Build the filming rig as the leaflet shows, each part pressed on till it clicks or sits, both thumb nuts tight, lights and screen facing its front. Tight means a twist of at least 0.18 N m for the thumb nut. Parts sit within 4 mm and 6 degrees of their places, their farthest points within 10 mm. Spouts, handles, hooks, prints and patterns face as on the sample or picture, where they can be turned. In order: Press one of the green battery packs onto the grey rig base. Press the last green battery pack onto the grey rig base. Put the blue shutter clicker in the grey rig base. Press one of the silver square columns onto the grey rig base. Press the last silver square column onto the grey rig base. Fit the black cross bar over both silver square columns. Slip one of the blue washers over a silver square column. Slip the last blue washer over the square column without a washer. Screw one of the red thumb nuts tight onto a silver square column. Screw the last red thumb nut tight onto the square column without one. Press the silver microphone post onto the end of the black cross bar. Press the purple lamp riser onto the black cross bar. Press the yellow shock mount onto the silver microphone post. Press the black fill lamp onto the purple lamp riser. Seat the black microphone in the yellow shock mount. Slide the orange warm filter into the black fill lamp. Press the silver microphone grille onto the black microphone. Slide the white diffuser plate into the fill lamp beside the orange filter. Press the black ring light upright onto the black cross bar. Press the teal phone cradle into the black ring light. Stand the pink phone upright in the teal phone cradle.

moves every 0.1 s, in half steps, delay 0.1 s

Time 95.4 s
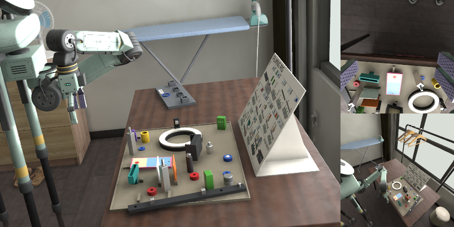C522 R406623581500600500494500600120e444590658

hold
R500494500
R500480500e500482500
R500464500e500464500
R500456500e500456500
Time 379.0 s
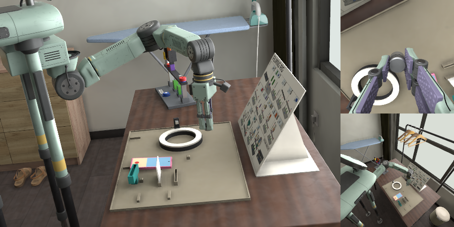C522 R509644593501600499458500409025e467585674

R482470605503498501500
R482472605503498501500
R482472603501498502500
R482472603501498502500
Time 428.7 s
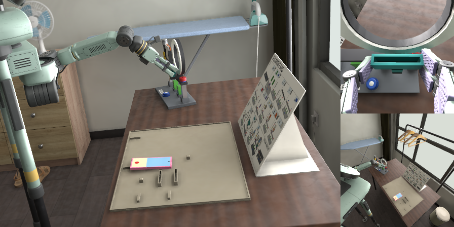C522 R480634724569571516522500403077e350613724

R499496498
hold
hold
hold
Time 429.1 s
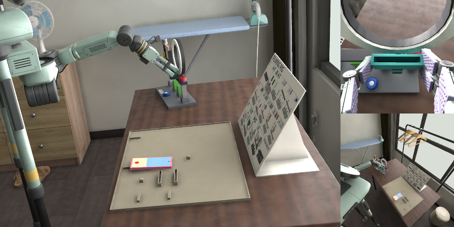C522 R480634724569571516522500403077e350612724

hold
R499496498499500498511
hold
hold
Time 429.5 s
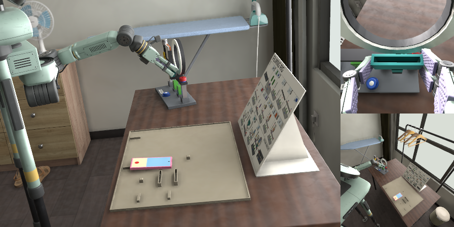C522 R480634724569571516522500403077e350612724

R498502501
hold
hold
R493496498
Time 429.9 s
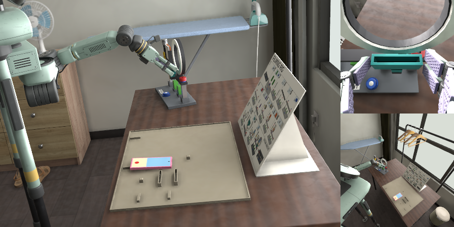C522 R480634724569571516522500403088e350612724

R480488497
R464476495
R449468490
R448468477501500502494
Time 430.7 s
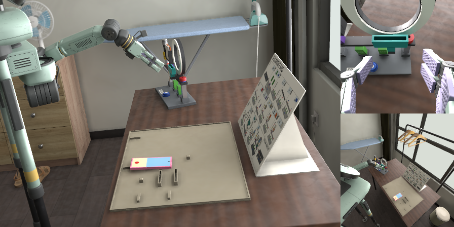C522 R465625715567573515521500402082e339607721

R484506397496506519500
R487510394496506519500
R492512396496506519500
R493514393496506519500
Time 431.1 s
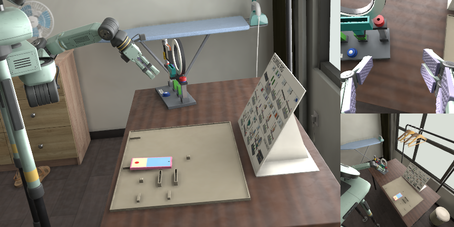C522 R461626693558581511518501402082e345598721

R494516395496506519500
R496516394495506519500
R497518396496506519500
R497518396496506519500
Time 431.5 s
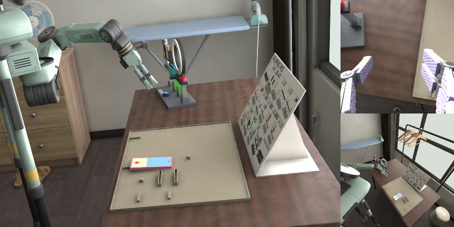C522 R460629669546588507514500401082e361587721

R497518396496506519500e611490483
R499520396496506519500e623506479
R499522397496506519500e628518470
R499522397498506518500e622508460
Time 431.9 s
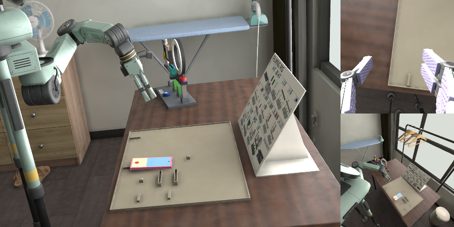C522 R459634646533594503509500400082e385582716

R499524396498506518500e610492447
R500524399498504518500e608506442
R500524399498506518500e611526436
R502528399498506518500e601522429
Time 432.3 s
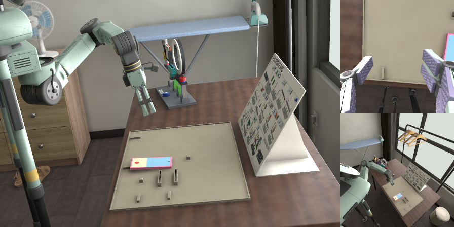C522 R459639623520598502506500400082e411583705

R502530399498506518500
R501532401498506518500
R502536403499504515500
R501542408499504515500
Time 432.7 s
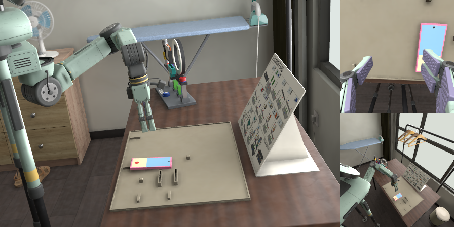C522 R459645601506600501501501400082e431587688

R502544416499506513500
R501544435497504510500
R501538463498502505500
R501526485
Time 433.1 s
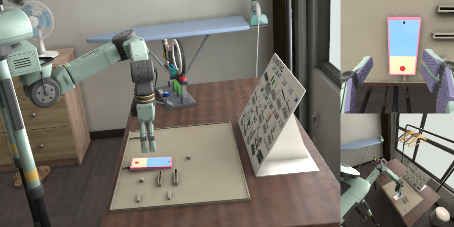C522 R460655583495600501498501400082e443591671

R500510496498500501500
hold
hold
hold
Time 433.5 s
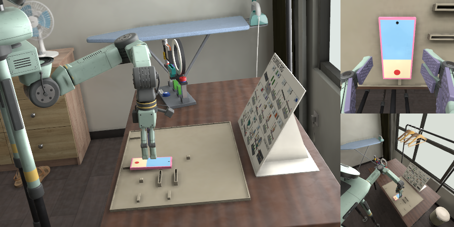C522 R460658581494600500498500400082e445593669

R500492500500496500500
R500484500500490500500
R501482502500482500500
R501486502500476500500
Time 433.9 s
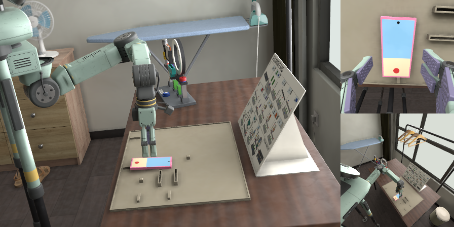C522 R460656581494600500503500400082e444592669

R500492500500470500500e497496503
R498496501500466500500
R498500501500466500500
R499504503500466500500
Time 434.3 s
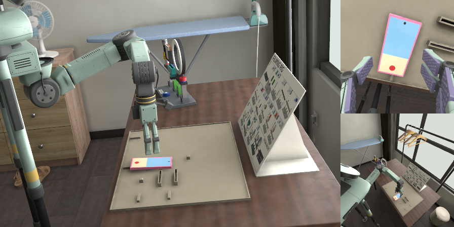C522 R460655581494600498527500404082e443591670

R499510503500468500500
R500512500500472500500
R500516500500480500500
R500518500500488500500
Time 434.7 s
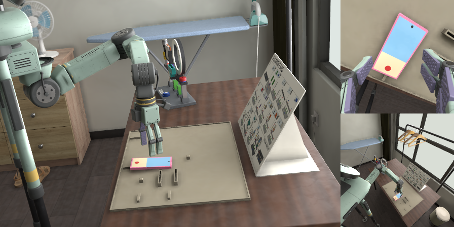C522 R460657582495600497548500412082e443589671

hold
R500502500
hold
hold
R500492500500504500500
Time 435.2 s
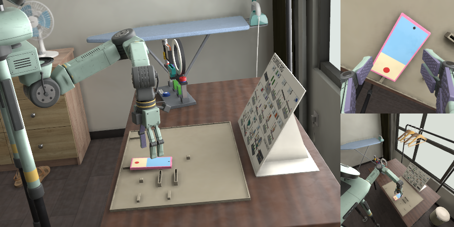C522 R459659582495600497551500414082e443590671

R500484500500508500500
R500484500500516500500
R500486500500524500500
R499490498500530500500
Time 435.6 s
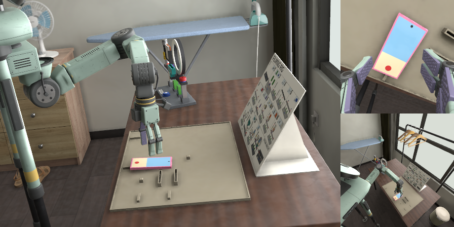C522 R459656582495600497543500409082e442589671

R499494498500534500500
R501500497500534500500
R502504499500534500500
R500510500500530500500
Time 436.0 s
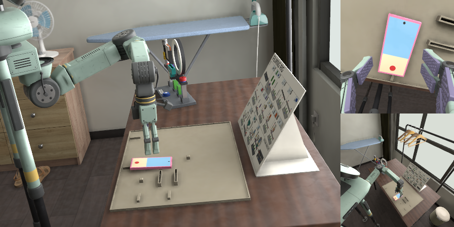C522 R460655581494600499518500402082e443590670

R500512500500526500500
R502516499502520499500
R502518499500512500500
R499510498500504500500
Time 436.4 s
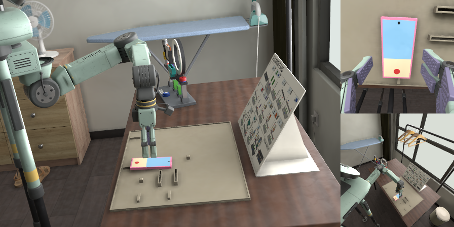C522 R460658581494600500500500400082e444593669

hold
R500500500
hold
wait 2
R500510500500502500500
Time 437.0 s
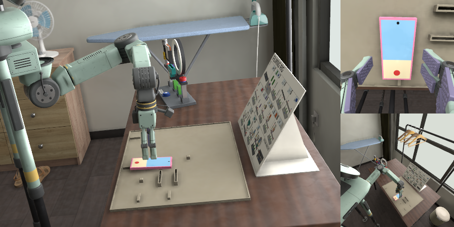C522 R460659581494600500499500400082e445593669

R500520500499504498500
R500534500
R500542500e506528500
R500536500
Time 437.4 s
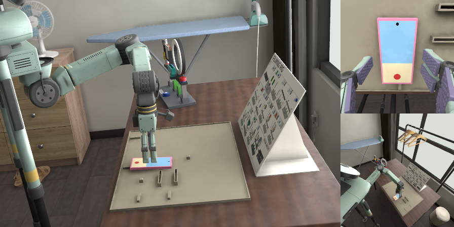C522 R460663581495600500498500400082e445595669

R500526500
R500512500
hold
hold
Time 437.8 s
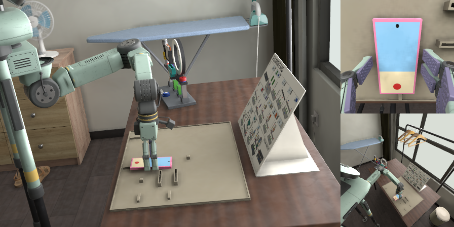C522 R460669581495600500498500400082e446599669

R500500500500500500475
hold
hold
hold
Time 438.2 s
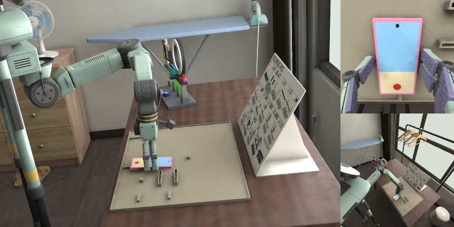C522 R460669581495600500498500400074e446599669

hold
hold
hold
hold
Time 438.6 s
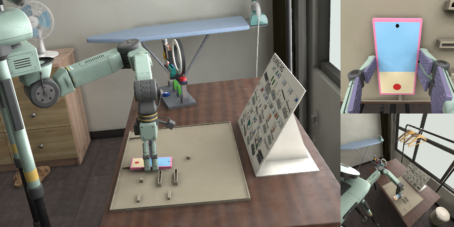C522 R460669581495600500498500400067e446599669

hold
hold
R501484504
R507466512499500496500
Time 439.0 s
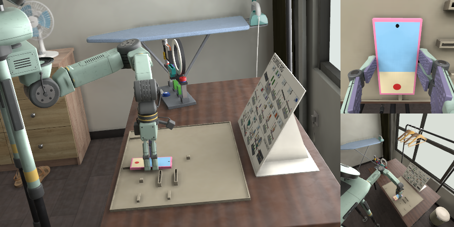C522 R460669581495600500498500400067e446599669

R519450538500498489500
R531442563499496481500
R539440579500496477500
R539446586501496474500
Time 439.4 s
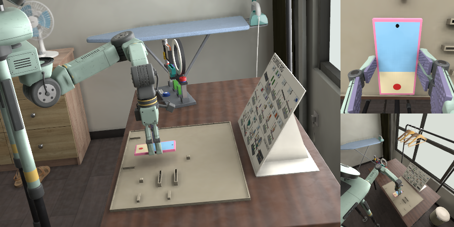C522 R465658591506600499500499400067e441593677

R539450590502496471500
R538450595502496471500
R536452595502494471500
R533454592501494470500
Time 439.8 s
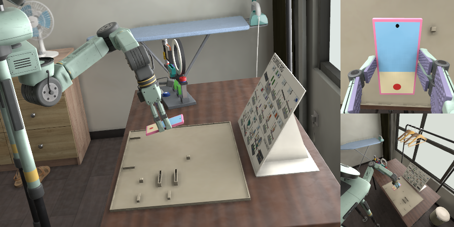C522 R473647611527596500502500400067e426586694

R533454597502496467500e416500566
R529454598502496467500
R525456600503494469500
R523456598502494467500
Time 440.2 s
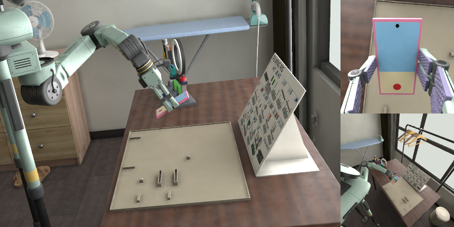C522 R480636633550587503506500400067e407585708

R518458598502494467500
R515456601504494464500
R511456603505494464500
R508456604505494464500
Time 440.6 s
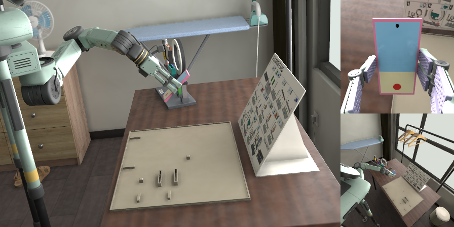C522 R484627655570571507510500401067e386590719

R503458602505494464500
R501460603505494464500
R495460605505494462500
R490462602505494462500e404576500
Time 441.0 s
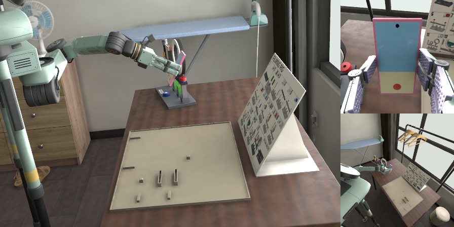C522 R484618678587548513515500401067e363602724

R484464603507492461500
R481464606507492463500
R477470603507494463500e431590475
R475476604507494463500e433592470
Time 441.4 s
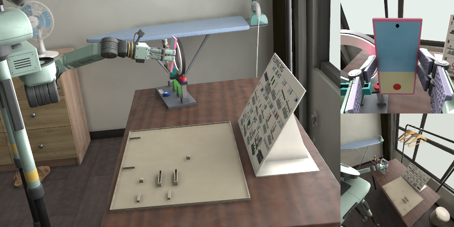C522 R481610701596521519520500402067e344620723

R481490595508496469500
R488506582505496479500
R497518559502496489500
R504522533500498496500
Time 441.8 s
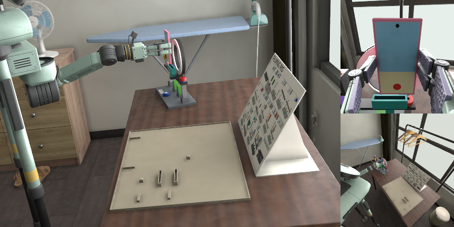C522 R477609721597501523523500403067e333638716

R506512515
R503504503
hold
hold
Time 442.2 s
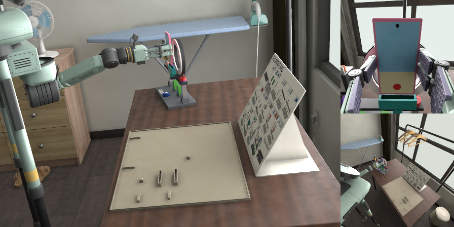C522 R478611724597500523523500403067e333642715

hold
hold
R500504500501500497500e504522494
R502510499e507536491
R502514499e505536490
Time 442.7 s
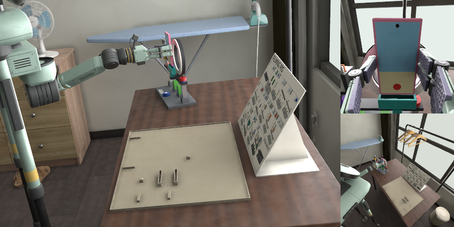C522 R478612724597499523523500403067e333643715

R499514498e505528490
R499512498e503520492
R500512500e498514494
Re497508497
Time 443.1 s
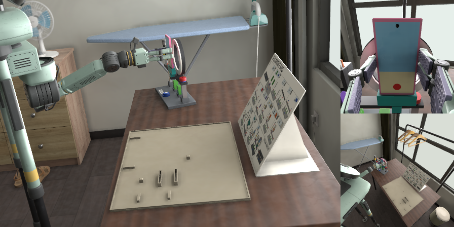C522 R478615723597499523523500403067e335650713

hold
hold
hold
R500508500
R500516500
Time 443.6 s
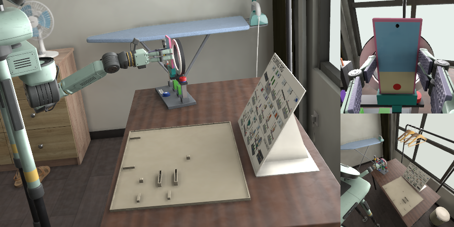C522 R478616724597498523523500403067e335651712

R500522500
R503524501e502524489
R503516501e499520492
Re499506498
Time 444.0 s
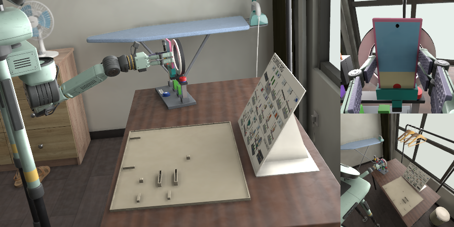C522 R478619724597498523523500403067e335654710

hold
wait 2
R500500500500500500511
hold
hold
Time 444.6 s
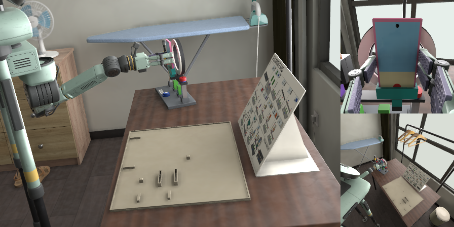C522 R478620724597498523523500403067e335655710

hold
R498498501
R484498498
R467496493500500500540
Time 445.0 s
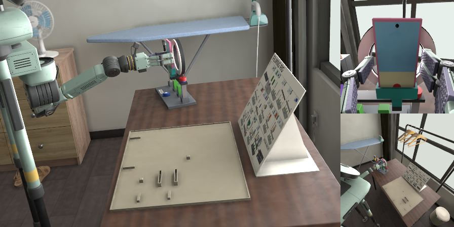C522 R478620724597498523523500403078e335655710

R444494487500500500540
R425492482500500500540
R416492481e410476460
R417494480e408464456
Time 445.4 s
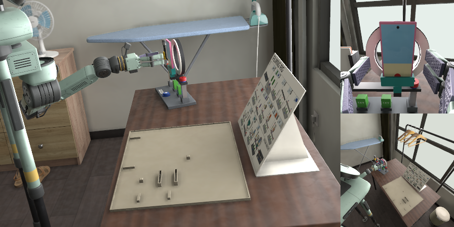C522 R466618721597498523523500403094e323654705

R434496484e425466460
R460496490e453476473
R483498496e479484489
hold
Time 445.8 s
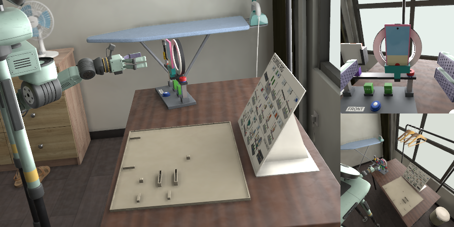C522 R452617718597498523523500403120e307649697

hold
hold
hold
hold
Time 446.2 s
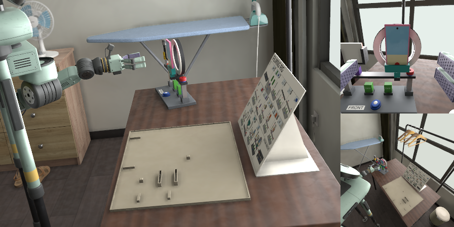C522 R451617717597498523523500403120e306648696

hold
hold
hold
hold
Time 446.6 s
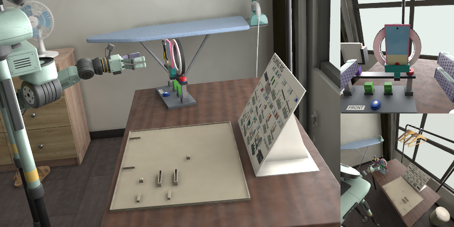C522 R451617717597498523523500403120e306647696

hold
hold
hold
hold
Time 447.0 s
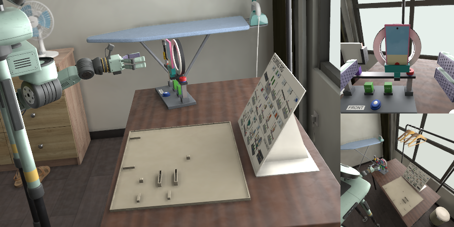C522 R451617717597498523523500403120e306647696

done
